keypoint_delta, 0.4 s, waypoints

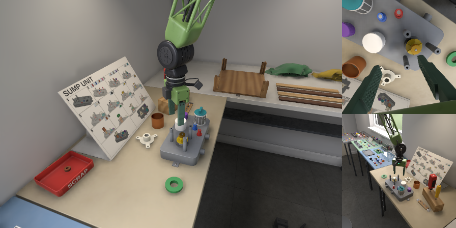R 12 412 626, 0 100 0, 39 0 -92, 71. Camera 546, -1 53 85, 100 2 0

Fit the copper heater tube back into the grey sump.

R483507529462500473535501530
